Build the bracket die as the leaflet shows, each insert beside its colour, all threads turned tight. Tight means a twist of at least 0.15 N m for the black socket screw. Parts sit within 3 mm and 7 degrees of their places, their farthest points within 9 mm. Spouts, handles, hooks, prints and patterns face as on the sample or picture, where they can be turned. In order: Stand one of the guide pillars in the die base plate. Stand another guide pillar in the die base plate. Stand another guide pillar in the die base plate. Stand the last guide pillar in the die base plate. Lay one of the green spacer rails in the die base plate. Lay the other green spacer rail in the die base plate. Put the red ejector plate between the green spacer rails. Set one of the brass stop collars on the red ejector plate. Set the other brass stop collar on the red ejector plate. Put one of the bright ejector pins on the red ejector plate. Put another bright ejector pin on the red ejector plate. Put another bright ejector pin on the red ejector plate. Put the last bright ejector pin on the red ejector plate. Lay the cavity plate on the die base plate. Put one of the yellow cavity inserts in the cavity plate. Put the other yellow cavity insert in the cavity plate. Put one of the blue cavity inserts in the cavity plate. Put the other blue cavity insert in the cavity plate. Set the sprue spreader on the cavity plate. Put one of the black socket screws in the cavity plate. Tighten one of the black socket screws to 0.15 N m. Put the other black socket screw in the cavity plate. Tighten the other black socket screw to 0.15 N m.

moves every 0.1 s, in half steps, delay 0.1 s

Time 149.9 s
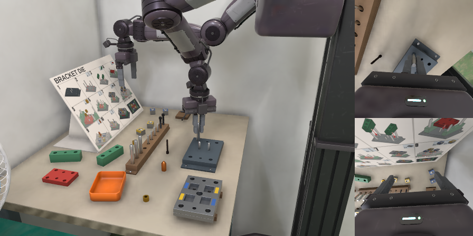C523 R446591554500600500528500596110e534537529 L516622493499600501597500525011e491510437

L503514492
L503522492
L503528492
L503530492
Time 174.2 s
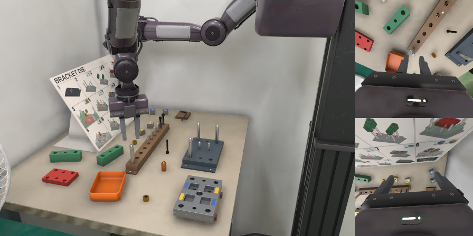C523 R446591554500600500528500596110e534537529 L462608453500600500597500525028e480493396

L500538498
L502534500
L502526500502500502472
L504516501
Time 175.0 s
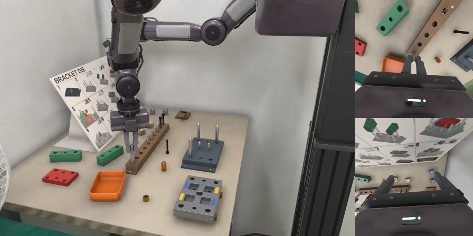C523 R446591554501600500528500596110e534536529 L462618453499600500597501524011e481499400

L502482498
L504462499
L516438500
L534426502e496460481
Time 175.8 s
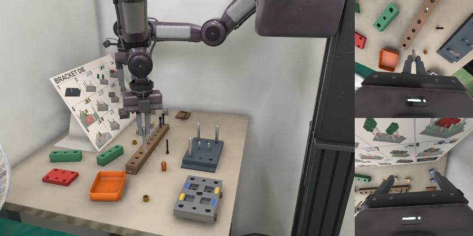C523 R446591554500600500528500596110e534538529 L475604454499600500597501524011e480490394

L610508510e501524522
L610510510e501528526
L610510510e502530534
L608510510e505534543
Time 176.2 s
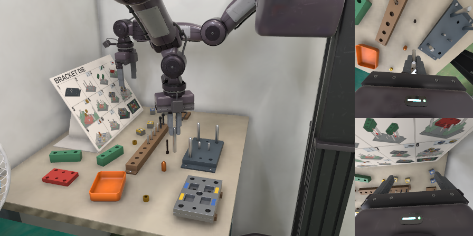C523 R446591554501600500528500596110e534537529 L498605457499600500597501524011e480495398

L604514509e506538547
L594518508e510542548
L564524504e510536532
L534528502e510528517
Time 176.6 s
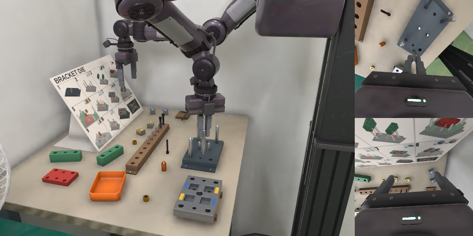C523 R446591554501600500528500596110e533537529 L521609459499600500597501524011e482503408

L514518500e505514507
L502506498500498500500
L500498498
hold
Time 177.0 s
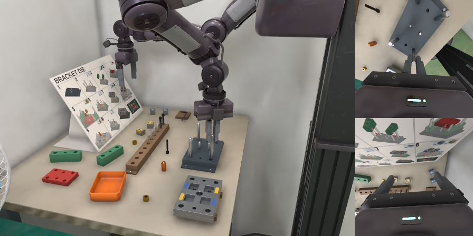C523 R446591554501600500528500596110e533537529 L525613460499600500597501525011e483507410

L502498498
L500500498
L500504498
L500506500
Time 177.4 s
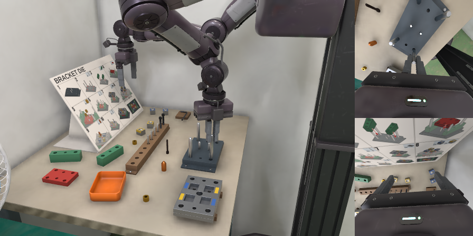C523 R446591554500600500528500596110e533537529 L525613459499600500597501525011e483507410

L500506500
L500508498
L502510498
L502514498
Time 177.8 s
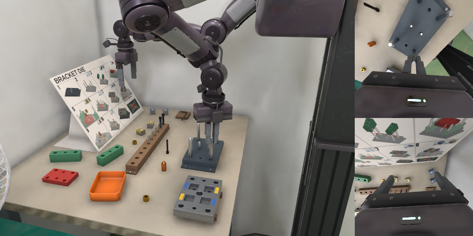C523 R446591554501600500528500596110e533537529 L525615459499600500597500525011e483508410

L502524498
L500530498
L501534496
L501534496
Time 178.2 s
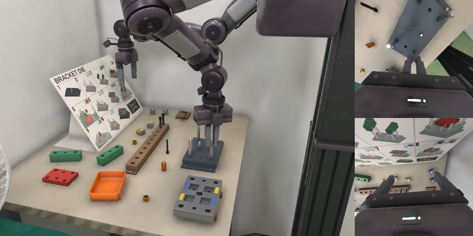C523 R446591554500600500528500596110e533537529 L525617460499600500597501525011e484510410

L502530496
L503524494
L503518494
L503506494
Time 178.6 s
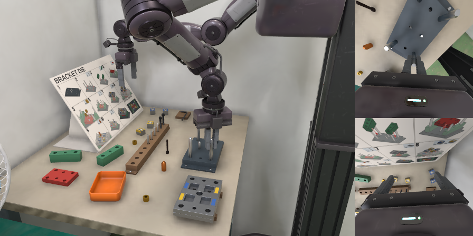C523 R446591554500600500528500596110e533537529 L525620460499600500597501525011e484512410

L503498494
L503496494e498492502
hold
L503496494
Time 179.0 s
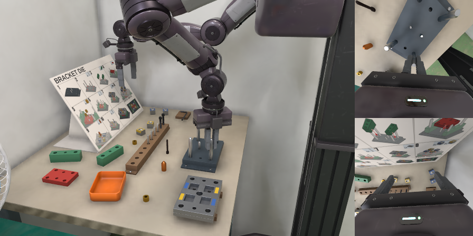C523 R446591554501600500528500596110e533537529 L525620460499600501597500525011e484511410

hold
R504498497500498500500
R506498497500486500500 L501498492
R508498497500474500500 L501498490
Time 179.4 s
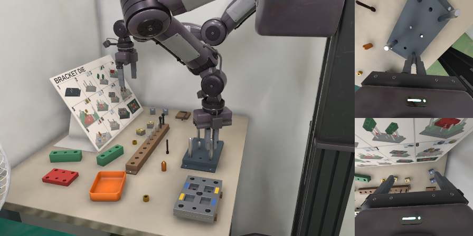C523 R446591554501600500526500597110e534537529 L525620460499600501597500525011e484511411

R508500497500480500500
L501498490
hold
Re491494493 L501498492498500500513
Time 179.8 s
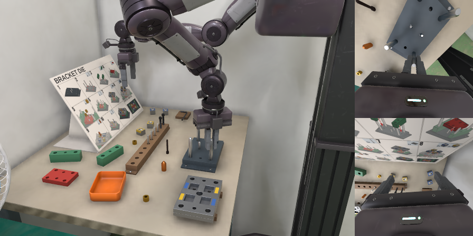C523 R447592554501600500514500599110e534538529 L525620460499600501597500525011e484511410

R507498495500484502500
R513498492502458502500
R517500494502442500500
R519502494500438500460
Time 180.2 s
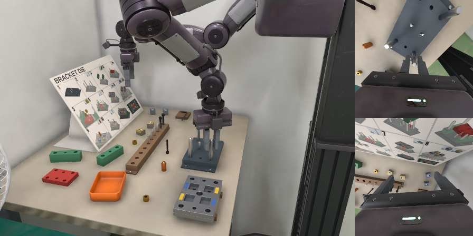C523 R448592553500600500494500600110e536539527 L525620459500600501597500525024e484511409

R530508484500440500460
R548514470500444500460 L502498500
R564520456500444500500 L502486498
R573524447500442500500 L502470498
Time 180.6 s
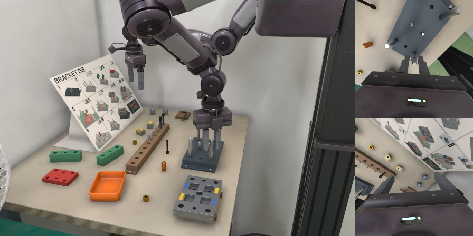C523 R456594548500600500450500587105e542545525 L525619459500600500597500525024e484511410

R580528444500442500460 L500444498
R580530444500442500467 L498418498e485450494
R578528446500444498500 L489416489
R575526447500446498500 L475434477
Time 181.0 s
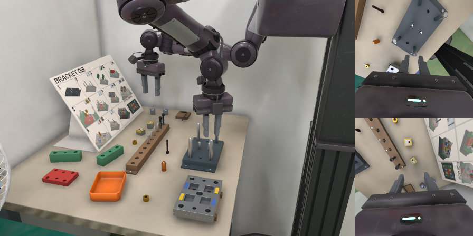C523 R473601536499600500417499556050e559555517 L524605458500600501597500525024e482504408

R562522456500454500500 L455454458
R542514469498468500500 L437468441
R522508483498484500500 L433478439
L440486448e514464423
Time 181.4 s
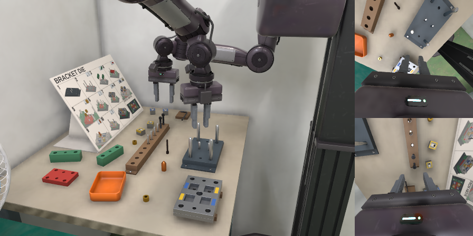C523 R485605528499600500404500529050e572558511 L513595449500600500597500525024e481494394

R502500498 L460502465
R502498502500500500500 L480518483
L495520493
hold
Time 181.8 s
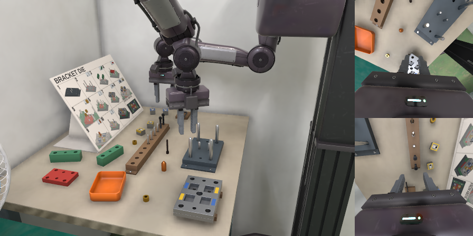C523 R485605528500600500404500528050e572558511 L505597442500600500597500525024e483490382

hold
hold
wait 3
R504498499
hold
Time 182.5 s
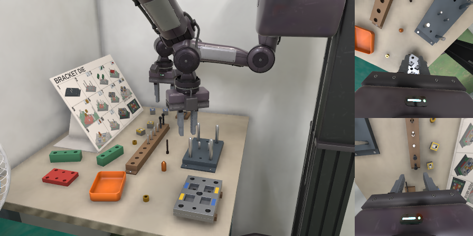C523 R485605528500600500404500528050e572558511 L505598442500600500597500525024e483490382

hold
hold
B500500502
B500500508
B501500517
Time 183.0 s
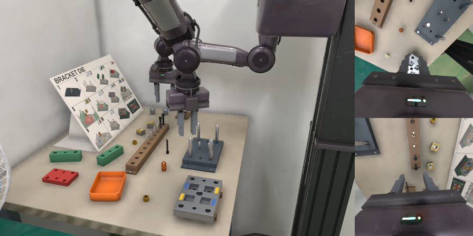C523 R485605527500600499404500527050e573558511 L505598441500600500597500525024e483490382

R502498500 B501500526
B501500534
B502499541
B502499548
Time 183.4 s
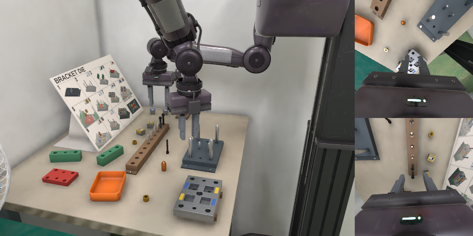C523 R479605518500600499402500519050e568558509 L506598434500600500594500534024e489490374

B502500555
B503500561
B503499567
B503499571
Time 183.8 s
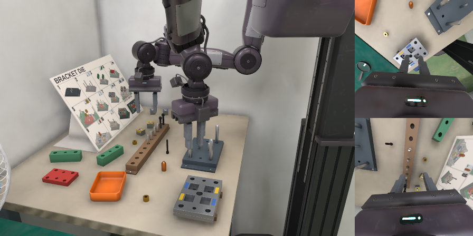C523 R468605499500600499400500501050e558558506 L510598421500600500587500550024e502490360

B503500574
B503500577
B503499579
B503499580
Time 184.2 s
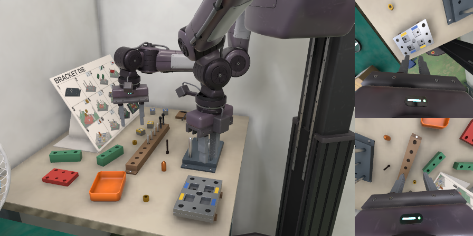C523 R460605471500600499402500478050e546558499 L519598405500600500573500569024e525490343

B504499581
B504500580
B503500579
B503499576
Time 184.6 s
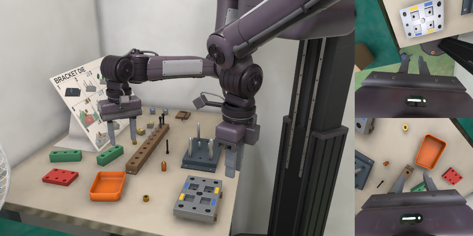C523 R458605440500600499411500455050e535558488 L532598390500600500554500584024e553490332

B503499573
R502498502500500500500 B503500569
B502500564
B502499558
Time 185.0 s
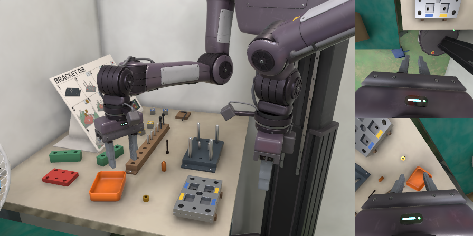C523 R464605412500600500423500436050e528558476 L546598380500600500534500594024e580490329

B502499552
B502500545
B502500538
B502499530
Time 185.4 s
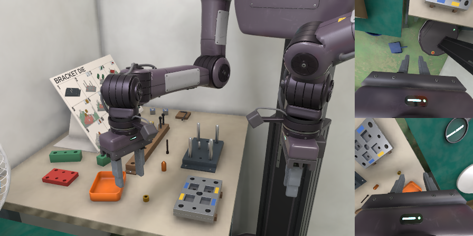C523 R471605394500600500434500425050e524558467 L557598375500600500519500598024e600490330

B501499522
B500500513
hold
hold
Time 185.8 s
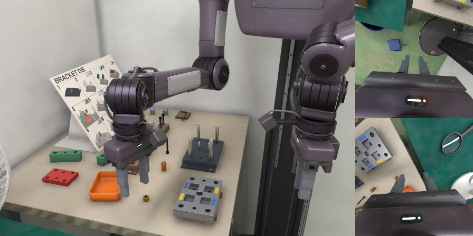C523 R474605388500600500438500421050e523558462 L562598374500600500513500599024e609490331

hold
hold
hold
R500498502
R496496499498500502500
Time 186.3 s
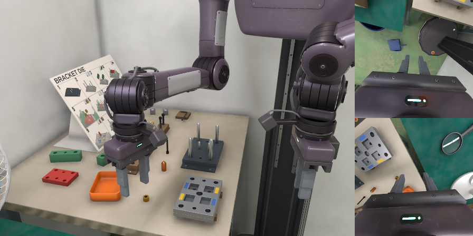C523 R474605388500600500438500421050e523558462 L561598374500600500513500599024e609490331

R487492494497500508500
R477488491494498511500
R468484486492498515500
R460478481490496519500
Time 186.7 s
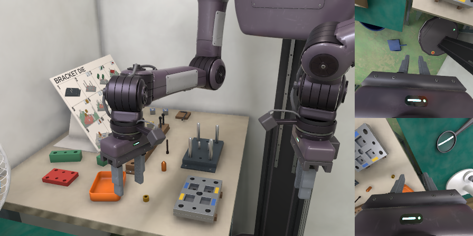C523 R470603386494600497439494421050e520558464 L561598374500600500513500599024e609490331

R457474476487494523500
R455470472485494524500
R453466472483492524500
R455464472483488524500e433484522
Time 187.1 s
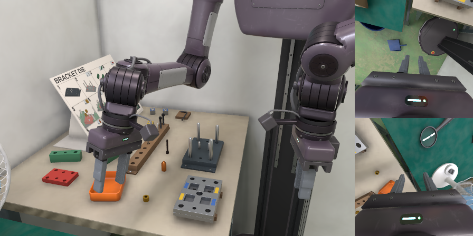C523 R460597380477596486445475420050e510557468 L561598374500600500513500599024e609490331

R461464473483486524500e424478524
R467468476483484522500e423474532
R472472482483482520500e423468534
R479478491486480516500e422460538
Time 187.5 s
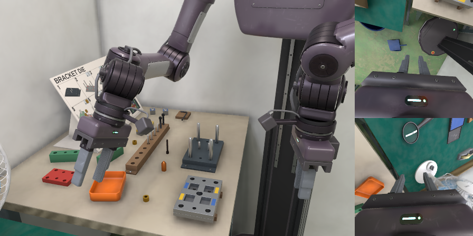C523 R452590374463588471460456419050e495553474 L561598374500600500513500599024e609490331

R486488502489480511500e426452539
R490498515493480507500e428444541
R494508531498480504500e432440544
R494518548502482498500e438434544
